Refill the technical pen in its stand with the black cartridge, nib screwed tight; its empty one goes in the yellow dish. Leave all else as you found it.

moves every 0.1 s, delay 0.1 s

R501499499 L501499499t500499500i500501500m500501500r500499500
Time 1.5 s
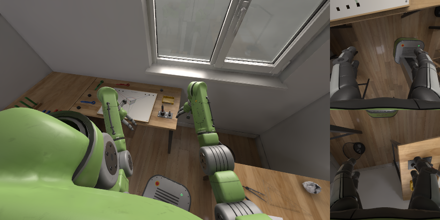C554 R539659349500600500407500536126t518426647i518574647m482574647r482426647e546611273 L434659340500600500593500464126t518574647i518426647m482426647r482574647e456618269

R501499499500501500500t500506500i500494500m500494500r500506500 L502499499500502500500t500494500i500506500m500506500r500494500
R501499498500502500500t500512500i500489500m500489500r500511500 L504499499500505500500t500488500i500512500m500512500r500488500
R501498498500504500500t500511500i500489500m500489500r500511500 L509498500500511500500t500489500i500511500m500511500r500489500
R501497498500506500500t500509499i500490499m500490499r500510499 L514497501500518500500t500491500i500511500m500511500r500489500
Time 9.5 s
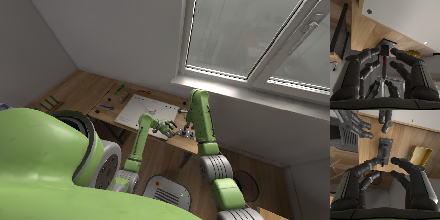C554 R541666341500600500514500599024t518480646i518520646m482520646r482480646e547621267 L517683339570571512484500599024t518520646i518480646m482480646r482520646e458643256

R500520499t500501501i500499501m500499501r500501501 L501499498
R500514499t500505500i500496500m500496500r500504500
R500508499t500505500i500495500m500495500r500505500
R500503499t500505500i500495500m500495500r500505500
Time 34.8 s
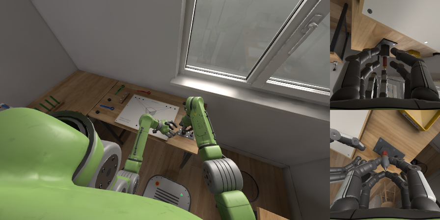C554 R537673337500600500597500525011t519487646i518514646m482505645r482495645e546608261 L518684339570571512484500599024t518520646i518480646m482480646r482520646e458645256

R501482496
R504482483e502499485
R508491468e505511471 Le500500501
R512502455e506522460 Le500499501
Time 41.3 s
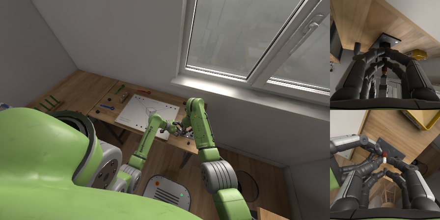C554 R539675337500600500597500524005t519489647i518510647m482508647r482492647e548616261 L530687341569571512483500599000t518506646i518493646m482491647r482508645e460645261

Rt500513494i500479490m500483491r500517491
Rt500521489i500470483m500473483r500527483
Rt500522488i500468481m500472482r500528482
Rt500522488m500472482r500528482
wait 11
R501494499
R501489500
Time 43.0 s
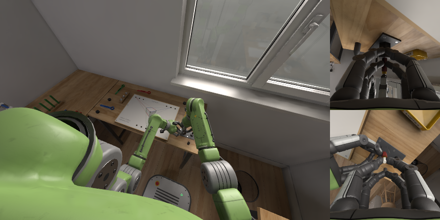C554 R539675337500600500597500524002t519490646i518508646m482505645r482495645e548616261 L530687341569571512483500599000t518506646i518493646m482491647r482508645e460645261

R501481500 L507499499
R501474500
R501470499
R501467499
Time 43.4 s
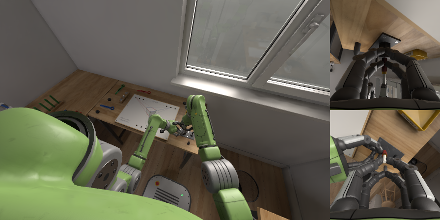C554 R539668337500600500597500524002t519490646i518508647m482505645r482495645e548614261 L530687341570571512483500599000t518506646i518493646m482491647r482508645e460645261

R501473499
R501483499
R502496497
R502503498
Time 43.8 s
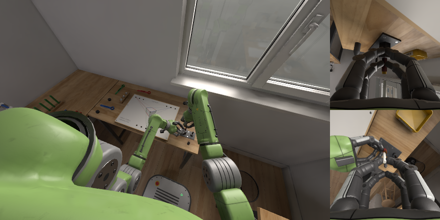C554 R539659338500600501597500524002t519490646i518508646m482505645r482495645e548609262 L530687341570571512483500599000t518506646i518493646m482491647r482508645e460645261

R502504498
hold
R503499500t500520489i500470482m500474483r500526483 L506499499
R506499507t500518491i500473485m500476486r500524486 L502499498
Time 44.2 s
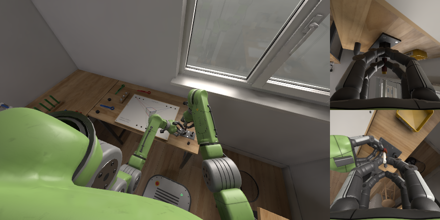C554 R539660338500600500597500524002t519490646i518508646m482505645r482495645e548610262 L530687341570571512483500599000t518506646i518493646m482491647r482508645e460645261

R510499517t500517491i500475486m500478487r500522487 L498499498
R516503530503499501500t500516492i500476487m500480488r500520488 L494499497
R519508538506498502500i500477488m500481489r500519489 L490498497
R520515541510497502500t500515493i500478489m500481490r500519490 L485496496500500500500t500502500i500500499m500499500r500501500
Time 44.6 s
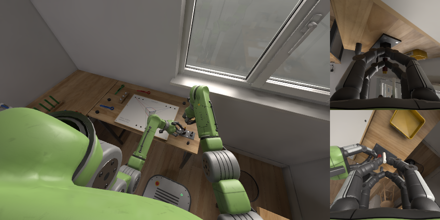C554 R542661347499600502597500525002t519490646i518508647m482505645r482495645e547608268 L527687340570571512483500599000t518506646i518493646m482494646r482507646e459645260

R520521540513496503500m500482490r500518490 L483493496t500509500i500493500m500492500r500508500
R520524539514496504500t500514493i500479489 L481492495t500513501i500488501m500487501r500512501
R521524538515496504500 L482491495t500511501i500489501r500511501
R519521535514497504500i500479490m500483491r500517491 L487493496
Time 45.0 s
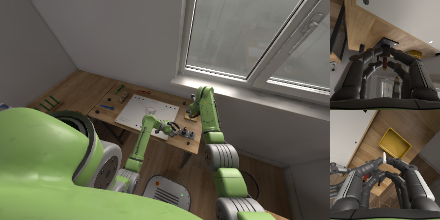C554 R550670364494598517595500530002t519490646i518508647m482505645r482495645e552612275 L520685339570571512483500599016t518516647i518485647m482485646r482515646e458644257

R515518528511497503500i500480490 L493496498t500502500i500497500
R510512518508498502500 L497498498
R505507510505499501500 L499499499
R502502503503500501500
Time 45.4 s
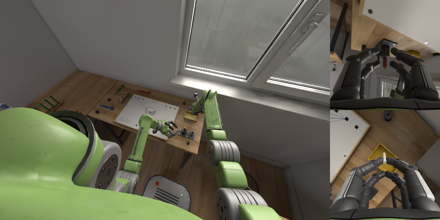C554 R556676375490595529594500534002t519490646i518509647m482505645r482495645e555614279 L517683338570571512483500599023t518520647i518480647m482480647r482520647e458644255

hold
hold
hold
hold
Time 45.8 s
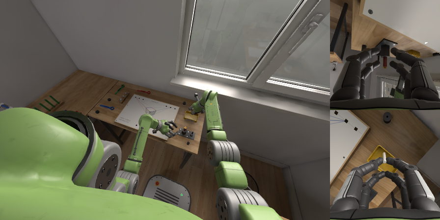C554 R556677376489595531594500534002t519490646i518509647m482505645r482495645e556615280 L517683338570571512483500599024t518520647i518480647m482480647r482520647e458644255

hold
R499499499
R498499499
hold
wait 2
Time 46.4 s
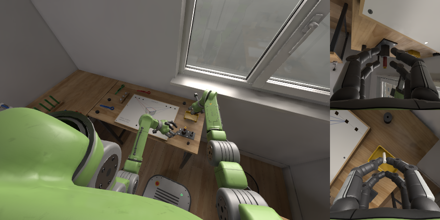C554 R555677376489595531594500534002t519490646i518509647m482505645r482495645e556615279 L517683338570571512483500599024t518520647i518480647m482480647r482520647e458644255

R499508500
R497517500
R497521499
R499519499
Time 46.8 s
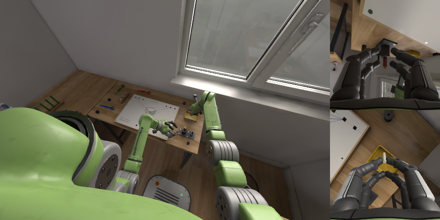C554 R555681376489595531594500534002t519490646i518509647m482505645r482495645e555615280 L517683338570571512483500599024t518520647i518480647m482480647r482520647e458644255

R500515499
R500510499t500510495i500485493m500487494r500513494
Rt500504499i500495498m500495498r500505498
Rt500499500i500501500m500501500r500499500
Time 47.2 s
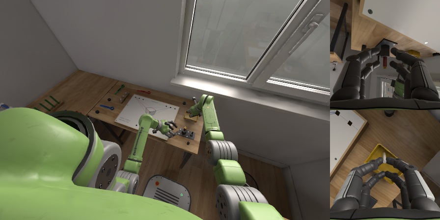C554 R555687376489595531594500534003t519490646i518509647m482505646r482494646e555617281 L517683338570571512483500599024t518520647i518480647m482480647r482520647e458644255

R500498499t500499500i500501500
R500498499t500498500i500501500m500501500r500499500
R500497499t500498500i500502500m500502500r500498500
R501496499t500495500i500507500m500507500r500493500
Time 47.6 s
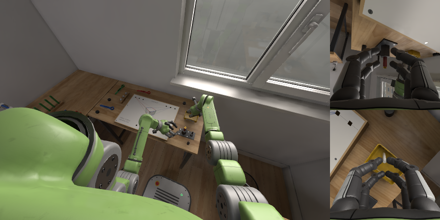C554 R554687376489595531594500534008t519487647i518511647m482508646r482492646e555617281 L517683338570571512483500599024t518520647i518480647m482480647r482520647e458644255

R501489498t500494499i500508499m500509500r500491500
R500481495t500496500m500508501r500492501
R499477485497501499500i500503500m500506501r500495501
R497479473493502498500r500497500
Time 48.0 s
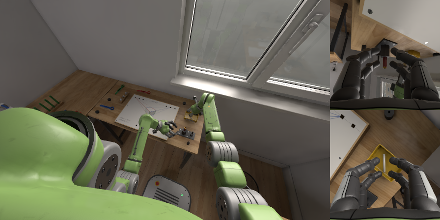C554 R555682375489595531594500533021t519482646i518518646m482516646r482484646e555617279 L517683338570571512483500599024t518520647i518480647m482480647r482520647e458644255

R496483461489503497500r500498500
R496487453487504496500
R495491449486504496500
R495494448487503496500
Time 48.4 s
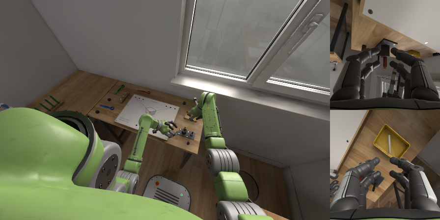C554 R553675359495598517596500529021t519481647i518519647m482518647r482482646e553617272 L517683338570571512483500599024t518520647i518480647m482480647r482520647e458644255

R496498448489503497500
R496503449491503498500
R497508458493502498500
R497512468494501498500
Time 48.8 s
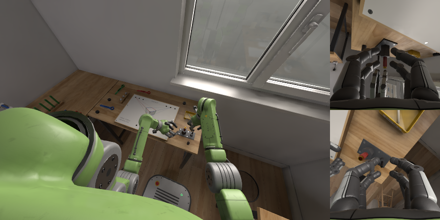C554 R552675338499600505597500525021t519481647i518519647m482518647r482482646e551619260 L517683339570571512483500599024t518520647i518480647m482480647r482520647e458644256

R499517482
R499521493
R500518498
R500511499
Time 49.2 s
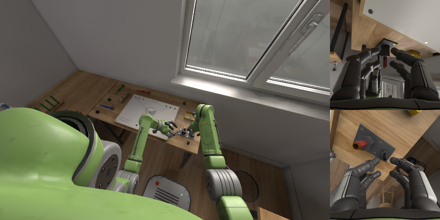C554 R551682332500600500597500524021t519481647i518519647m482518647r482482646e551622255 L518683339570571512483500599024t518520647i518480647m482480647r482520647e458644256

R500505499
hold
hold
hold
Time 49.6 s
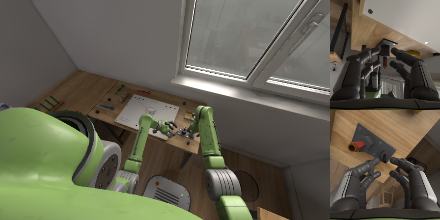C554 R551685332500600500597499524021t519481647i518519647m482518647r482482646e551623255 L517683339570571512483500599024t518520647i518480647m482480647r482520647e458644256

hold
hold
R500499499
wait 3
Rt500505500i500495500m500494500r500505500
R500500499
Rt500505500i500494500m500494500r500505500
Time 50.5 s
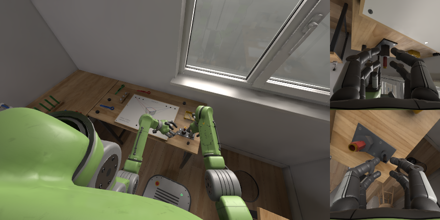C554 R551684332500600500597499524019t519483647i518518647m482517647r482482647e551623255 L517683339570571512483500599024t518520647i518480647m482480647r482520647e458644256

Rt500505500i500494500m500494500r500505500
Rt500505500i500494500m500494500r500505500
Rt500505500i500494500m500494500r500505500
Rt499500500i500499500m500494500r500505500
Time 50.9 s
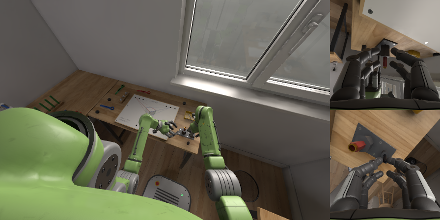C554 R551685332500600500597500524006t519489647i518511647m482510647r482489647e551623255 L517683339570571512483500599024t518520647i518480647m482480647r482520647e458644256

Rr500505500
Rt500509496i500488495m500491495r500509496
Rt500522489i500471484m500474483r500525485
Rt500531481i500458470m500461469r500538471
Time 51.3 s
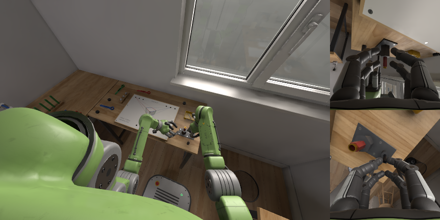C554 R551685332500600500597500524005t518490647i518510647m482505647r482493647e551623255 L517683339570571512483500599024t518520647i518480647m482480647r482520647e458644256

Rt500532478i500455465m500459466r500540467
Rt500531479m500460467r500539468
Rr500539469
Rt500530480
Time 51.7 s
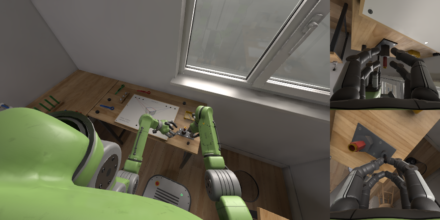C554 R551685332500600500597499524001t518493646i518510647m482504645r482495645e551623255 L517683339570571512483500599024t518520647i518480647m482480647r482520647e458644256

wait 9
R500491499
R500481499
R500470499
R499463499
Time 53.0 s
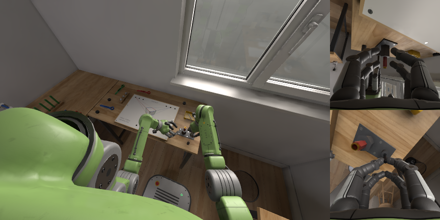C554 R551681332500600501597499525001t518493646i518510647m482504645r482495645e551621255 L517683339570571512483500599024t518520647i518480647m482480647r482520647e458644256

R496455500
R491453502
R478464508t501530481i499455465
R467480512
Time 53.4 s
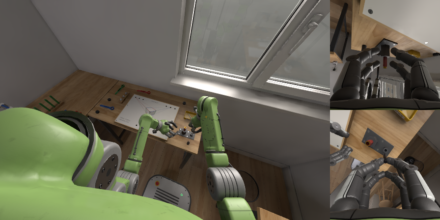C554 R550664333500600501597499525001t518493646i518510647m482504645r482495645e550614256 L517683339570571512483500599024t518520647i518480647m482480647r482520647e458644256

R468495511i499455465
R478503508i499455465
R490507503i499455465
R497506500i499455465
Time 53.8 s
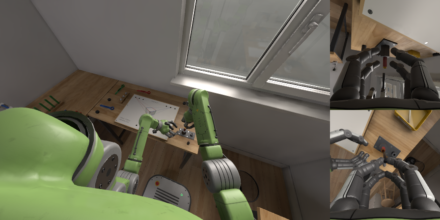C554 R538660337501600500597499525001t519493646i518510647m482504645r482495645e547612261 L518683339570571512483500599024t518520647i518480647m482480647r482520647e458644256

R500504498i499455465
Ri499455465
R501500499i499455465
Ri499455465
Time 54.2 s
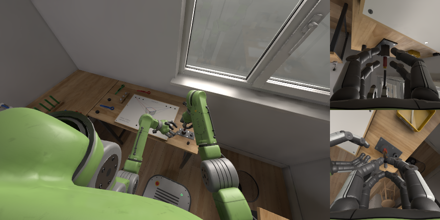C554 R537662337500600500597500524001t519493646i518510647m482504645r482495645e546613262 L517683339570571512483500599024t518520647i518480647m482480647r482520647e458644256

Ri499455465
Ri499455465
Ri499455465
Ri499455465
Ri499455465
Ri499455465
Ri499455464
R501500499
R501501498
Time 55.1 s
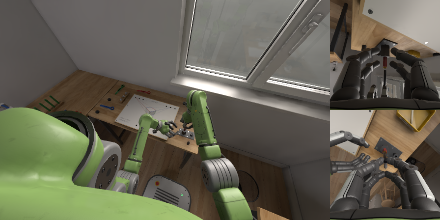C554 R537662338500600500597499524001t519493646i518510647m482504645r482495645e546613262 L517683339570571512483500599024t518520647i518480647m482480647r482520647e458644256

R501503498
R501503498
R501504499
R500504499
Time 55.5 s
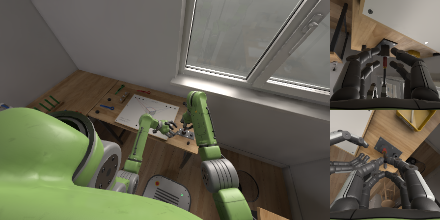C554 R538663337500600500597499524001t519492646i518510647m482504645r482495645e546613261 L517683339570571512483500599024t518520647i518480647m482480647r482520647e458644256

hold
R500502498i499455465
hold
hold
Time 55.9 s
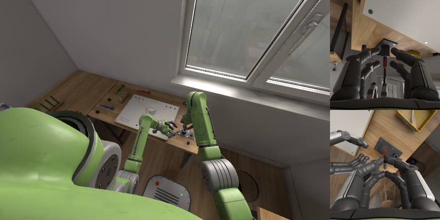C554 R538664338500600501597499524001t519493646i518510647m482504645r482495645e546614262 L518683339570571512483500599024t518520647i518480647m482480647r482520647e458644256

R499506498499500498500
R498509497499500496500
R498514497499500496500
R499520497
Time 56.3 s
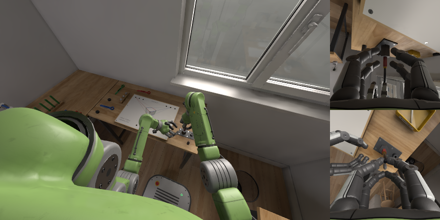C554 R537665338504600501597496524001t519493646i518510646m482504645r482495645e546614262 L518683339570571512483500599024t518520647i518480647m482480647r482520647e458644256

R500526497
R501529497t499530480i500456467
R501529496
R501527496
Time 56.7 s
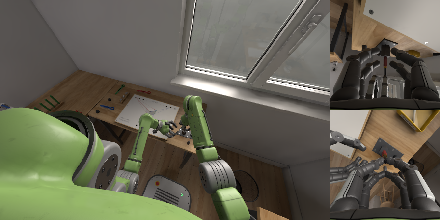C554 R537671338505600502597495524001t518493645i518510646m482504645r482495645e546617262 L518683339570571512483500599024t518520647i518480647m482480647r482520647e458644257

R501523496
R501519496
R501514496
hold
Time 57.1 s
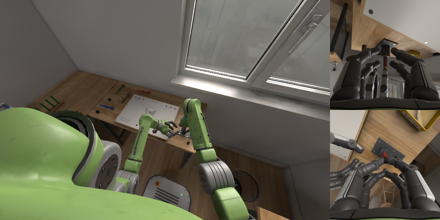C554 R537676338505600502597495524001t518493645i518510646m482504645r482495645e546619261 L518683339570571512483500599024t518520647i518480647m482480647r482520647e458644257

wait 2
R501505497
R501499498t500523487i500463478m500468478r500531479
R500498499t500508496i500486494m500488494r500512494
R500498499t500499500i500499500m500501500r500499500 L500499499
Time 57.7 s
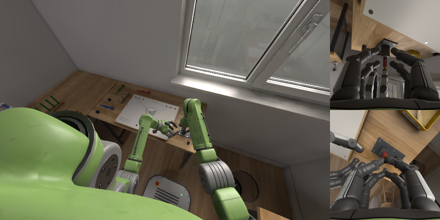C554 R537675338505600501597495524001t518493645i518510647m482504646r482495645e545619261 L518683339570571512483500599024t518520647i518480647m482480647r482520647e458644256

Ri500501500
R500497498t500499499i500501499m500501499r500499499
R501488498t500499499i500501499m500501499r500499499
R502480496i500501499
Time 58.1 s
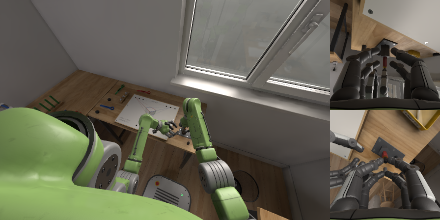C554 R537675337505600500597495524006t518490646i518513647m482506646r482492646e545618261 L517683338570571512483500599024t518520647i518480647m482480647r482520647e458644256

R506481483500500501500t500492501i500507500m500510501r500492501
R510489468500500502500t500489501i500509500m500514501r500488501
R512502456500500503500i500507500r500489501
R513514452500500503500
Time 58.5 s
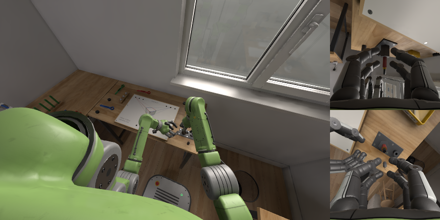C554 R539668331503600500597497524019t518483646i518518647m482514646r482486646e547617254 L517683338570571512483500599024t518520647i518480647m482480647r482520647e458644255

R510527464
R505534481499500501500e503511481
R501528494m500501500
R500517498
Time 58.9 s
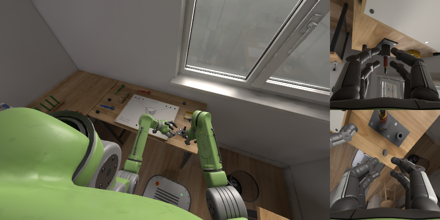C554 R543677318500600501597500524027t518479646i518521647m482521646r482479646e549622242 L517683339570571512483500599024t518520647i518480647m482480647r482520647e458644257

R500507500
hold
R500499498
hold
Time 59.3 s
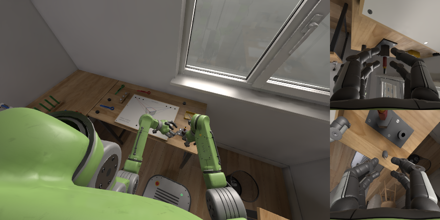C554 R543682317500600500597500524027t518479646i518522647m482521646r482479646e549624240 L517683338570571512483500599024t518520647i518480647m482480647r482520647e458644255

R500501499
R500507499
R500515498500501500500
R500520497
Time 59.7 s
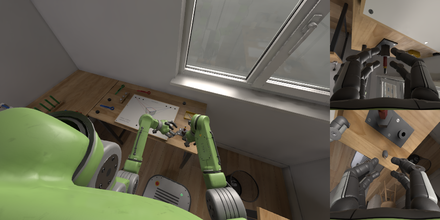C554 R543683317500600500597500524027t518479646i518522647m482521646r482479646e549624240 L517683339570571512483500599024t518520647i518480647m482480647r482520647e458644256

R501521498
R501521499
R500520499
R500515499
